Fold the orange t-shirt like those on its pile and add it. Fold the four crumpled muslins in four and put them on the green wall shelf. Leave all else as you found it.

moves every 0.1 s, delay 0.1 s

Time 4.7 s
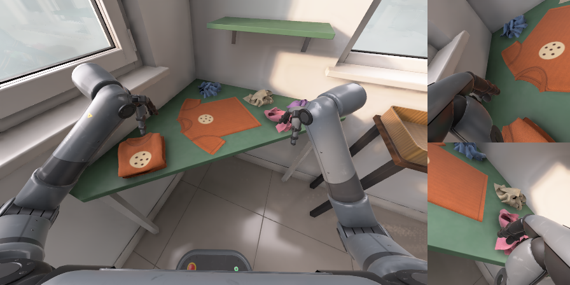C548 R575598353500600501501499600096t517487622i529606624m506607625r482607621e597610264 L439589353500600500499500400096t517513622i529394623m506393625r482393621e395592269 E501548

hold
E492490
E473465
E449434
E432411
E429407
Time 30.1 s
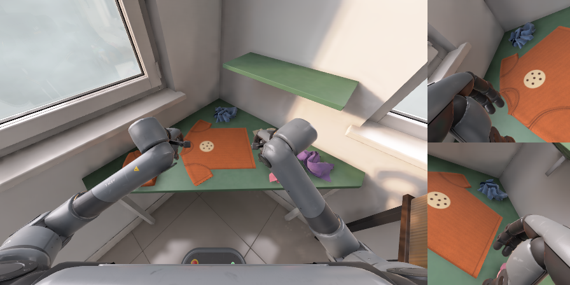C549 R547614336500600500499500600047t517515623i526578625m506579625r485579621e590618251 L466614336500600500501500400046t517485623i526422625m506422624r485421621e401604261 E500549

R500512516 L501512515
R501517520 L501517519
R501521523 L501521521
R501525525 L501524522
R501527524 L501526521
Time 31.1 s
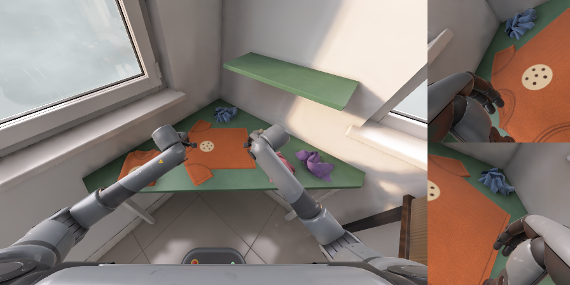C549 R548640357500600500499500600047t517515623i526578625m506579625r485579621e588619255 L466640355500600499501499400046t517485623i526422625m506422624r485421621e407608264 E500549

R501529508 L501529508
R501527506 L500526506
R501520504 L501520504e502501499
R500514503 L500514502
L499507501
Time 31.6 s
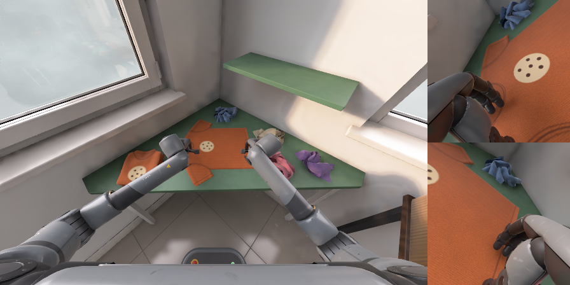C549 R548652360500600500499500600047t517515623i526578625m506579625r485579621e586620254 L467652358500600500501500400046t517485623i526422625m506422624r485421621e409609264 E500549

R500502500
hold
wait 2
R500501500 L500501500
R500503500 L500502500
R500503500 L500503500
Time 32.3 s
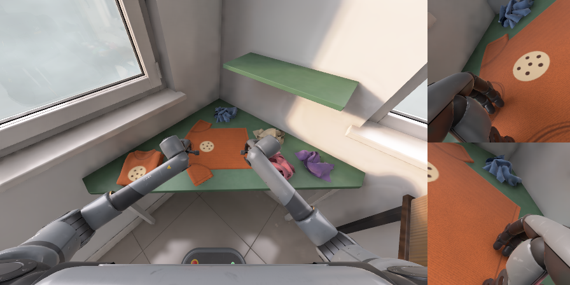C549 R548653360500600500499500600047t517515623i526578625m506579625r485579621e586620254 L467653358500600500501500400046t517485623i526422625m506422624r485421621e410610264 E500549

R500503500 L500504500
R499503500 L500504500
R499504499 L500503500
R500504499m500500499 L500503500
R500504500 L500503499
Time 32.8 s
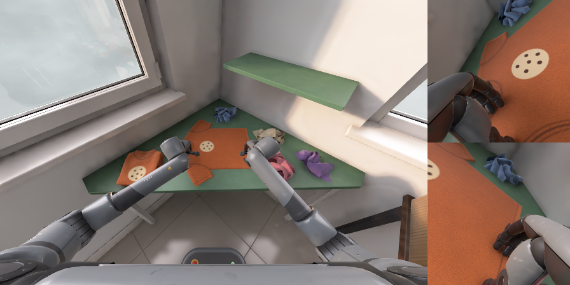C549 R548655360500600500499500600047t517515623i526578625m506579625r485579621e586620254 L467655358500600500501500400046t517485623i526422625m506422624r485421621e410610263 E500549

R500504500 L500503500
L500504500
R500504499
Lm500499501
R500505500 L500504500
Rm500499501
R500504500i500501500
Li500499500
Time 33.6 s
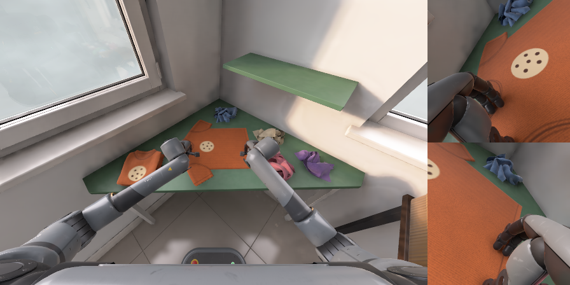C549 R548655361500600501499499600047t517515623i526578625m506578625r485579621e585620254 L467655358500600501501501400047t517485623i526422624m506422624r485421621e410610264 E500549

hold
Lt500499500
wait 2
Rt500505500i500496500m500495500r500495500 Lt500495500i500504500m500504500r500505500
Lm500505500
Ri500495500m500495500r500495500 Lt500495500i500505500r500505500
R501505499t500504500i500495500m500495500r500495500 L500505500t500496500i500504500m500505500r500505500
Rt500504500i500495500m500495500r500495500 Lt500496500i500504500m500504500r500505500
Rt500504500i500496500m500495500r500495500 Lt500496500i500504500m500504500r500505500
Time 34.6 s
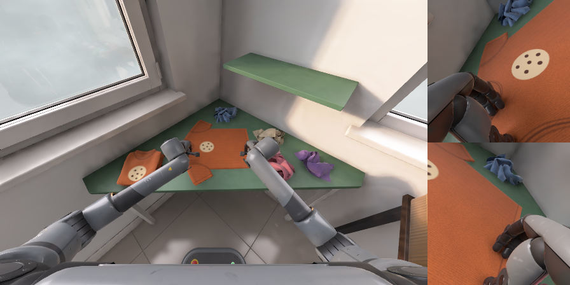C549 R548655361500600501499499600037t517519624i526573625m506572624r485572621e586620254 L467655358500600501501501400037t517481624i526426625m506428624r485428621e410610264 E500549

Rt500505500i500495500m500495500r500494500 L500504500t500496500i500504500m500504500r500505500
Ri500495500m500496500r500494500 Lt500495500i500504500m500504500r500505500
Rt500505500i500495500m500496500r500494500 Lt500495500i500504500m500504500r500505500
Rt500505500i500495500m500496500r501494500 Lt500495500i500504500m500504500r500505500
Rt500506500i500495500m500496500r501494500 Lt500495500i500504500m500504500r500505500
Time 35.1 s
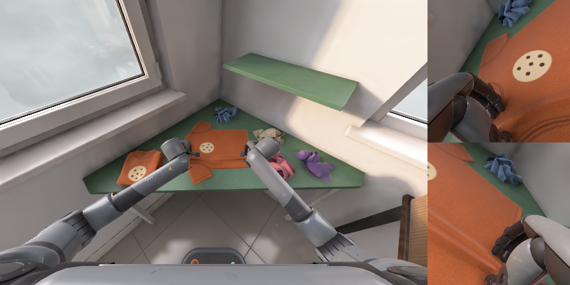C549 R548655361500600501499499600027t517522624i525566625m506566624r486563621e586620254 L467655358500600500501500400027t516476624i525431625m506433624r486436621e410610264 E500549

Rt500506500i500495500m500496500r501494500 Lt501495500i500504500m500504500r500505500
R500504501t500507500i500495500m500496500r501494500 L499505500t501495500i500505500m500504500r500506500
Rt500507500i500495500m500496501r501494500 Lt500494500i500505500m500504500r500506500
R501505500t500507500i499495500m500496501r501494500 Lt500494500i500505500m500504500r501506500
R501505500t501507499i499494500m500495500r501494499 Lt500494500i500505500m500504500r501506500
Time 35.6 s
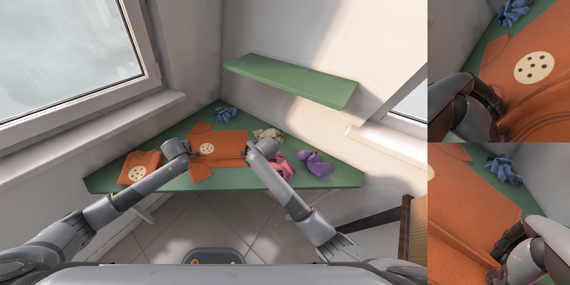C549 R548655361500600500499500600014t516529624i525559625m506560625r487554621e585620254 L467655358500600501501501400015t517470624i525438625m506439624r487444621e410610264 E500549

Rt501508500i499494500m500494500r501494499 Lt500494499i500505500m500504500r501506500
Ri499494500m500494500 Lt500494499i500505500m500504500r501506500
Rt500507500i499493499m500495500 Lt500494500i499506500m500505500
R501505500t500503499i499493498m500494499 Li499506500m500505500
Rt501510497m500497498 L500505499t500494500i499507500m500505500
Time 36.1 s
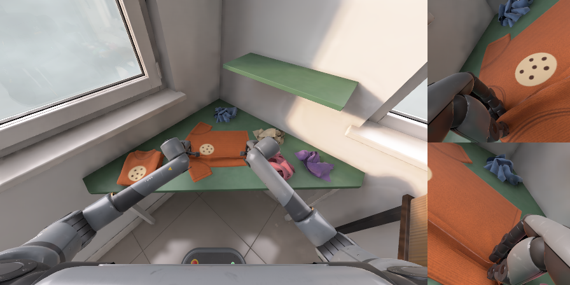C549 R548655361500600501499499600003t517534625i524553626m506553626r487547621e585620254 L467655359500600501501501400003t517464624i524444625m506444625r487452622e410610264 E500549

R501505500t502522493i499488496m500494497 L499505499t500492499i500503499m500506500
Rt504532487i499483493m500492495 Lt500497499m500507499
Rt504535485i498481491m500490495 Lt501485495i499511496m500505497
Lt503474490i499518494m500507496
Lt504465484i498522491m500509494
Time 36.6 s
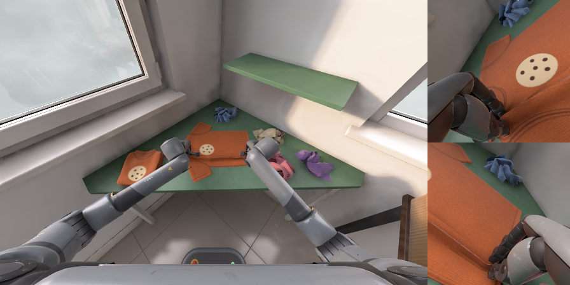C549 R548655361500600501499499600001t516535625i524552625m506553625r487547621e585620254 L467655358500600501501501400001t517463625i524445626m506447625r487453621e410610264 E500549

Lm500510495
L499504500
hold
L500505500
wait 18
R501502500 L499501500
R501498499 L499498499
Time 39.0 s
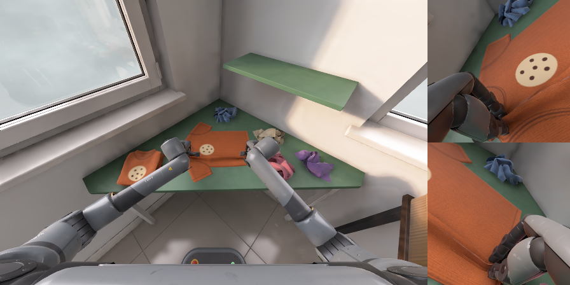C549 R548655361500600500499500600001t516535625i524552625m506553625r487547621e585620254 L467655358500600500501500400000t516463625i524447626m506446625r487453621e410610264 E500549

R501493499 L499492499
R501487498 L500486499
R500482498 L499482499
R500480498 L499480499
R500479498 L499479499
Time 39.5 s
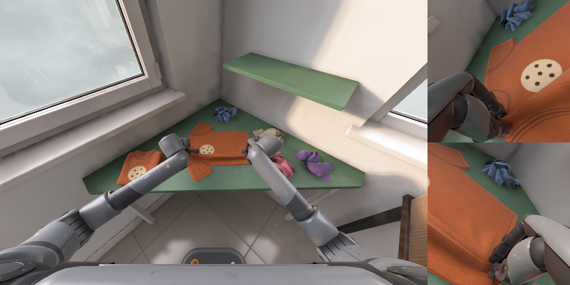C549 R548648359500600500499500600001t516535625i524552625m506554626r487547621e586619255 L466648357500600500501500400000t516463625i524447626m506446626r487453621e409609264 E500549

R501480498499500499500 L500480499
R501482498 L500482498
R500485499 L500484498
R500488499 L500487499
R500491499 L499492500
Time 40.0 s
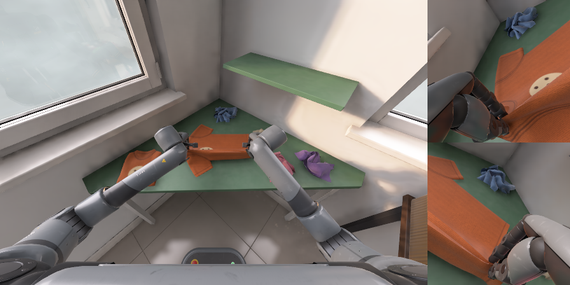C549 R548639359500600500499500600001t516535625i524552625m506554626r487547621e587618257 L466638356500600500501500400000t516463625i524447626m506446626r487453621e408607265 E500549

L500496500499501500500
hold
hold
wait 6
R501496499 L500496499
R501491498 L500491499
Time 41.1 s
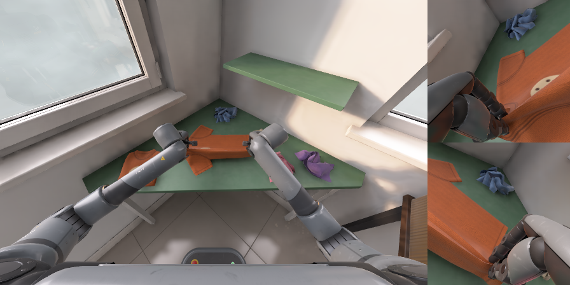C549 R548637358500600499499501600001t516535625i524552625m506554626r487547621e587618257 L467637356500600499500499400000t516463625i524447626m506446626r487453621e408607266 E500549

R500486498500499500500 L500486498
R500482497 L500482497
R500478495500499500500 L500478496501501500500e494493505
R500475494500498501500 L500475495
R500474494500498501500 L500474494500502500500
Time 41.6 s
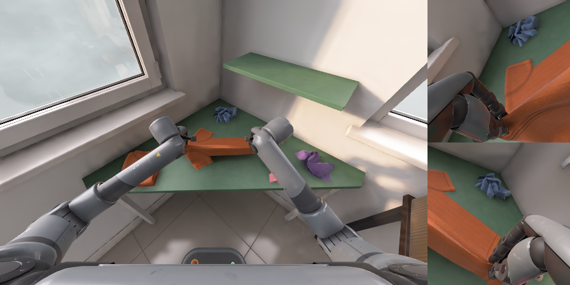C549 R548626356500600500497500600001t516535625i524552625m506554626r487547621e588617259 L467626354500600500499500400000t516463625i524447626m506446626r487453621e406604268 E500549

R500474493500498500500 L500474493
R500475493500497500500 L500475493500502500500
R500476492500497500500 L500476493500503500500
R500476491500497500500 L500477492500503501500
R500476490500497500500 L500476491500503500500
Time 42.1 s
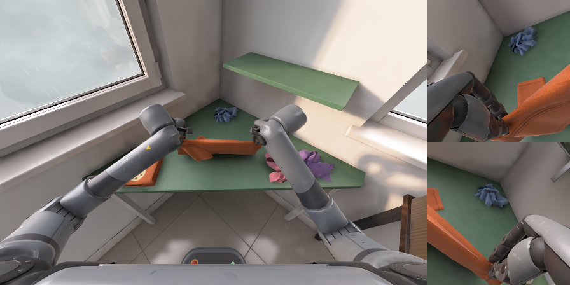C549 R548613352499600500493500600001t516535625i524552625m506554626r487547621e589615263 L467613351500600501495501400000t516463625i524447626m506446626r487453621e404601270 E500549

R501477489499496500500 L500476490500504500500
R501477488499495499500 L499476489499504500500
R500477487500495499500 L499477488499504500500
R500477487500495500500 L500477487500505500500
R500477486500495500500 L500477487500506500500
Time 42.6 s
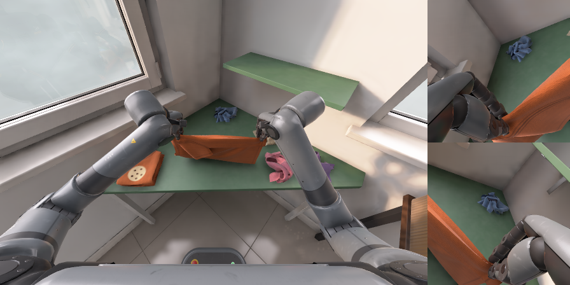C549 R548600345500600500484500599001t516536625i524552625m506554626r487547621e590613266 L467600344500600501487501401000t516463625i524447626m506446626r487453621e403599272 E500549

R500477486500495500500 L500477487499506500500
R500477487499495500500e503493509 L500477487499505500500
R501477487499494500500e509489510 L500477488500505500500
R501477487500494500500e514486509 L500477488500506500500
R501477488500494500500e516484509 L500476488500506500500
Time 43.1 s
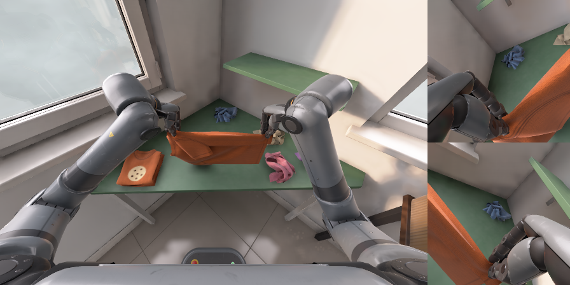C549 R548588338500600500474500597001t516536625i524552625m506554626r487547621e593609270 L467588337500600501476501403000t516463625i524447626m506446626r487453621e402596274 E500549

R500477488499494500500e516482510 L500476488500506500500e493485508
R500478489499494500500e516482509 L499478489499506501500e487478506
R500479490500494500500e515482507 L499478490499506500500e486476505
R500481491500495500500e515482505 L500481491500505500500e487478502
R501486493500496500500e512486504 L500486493500504500500e490483500
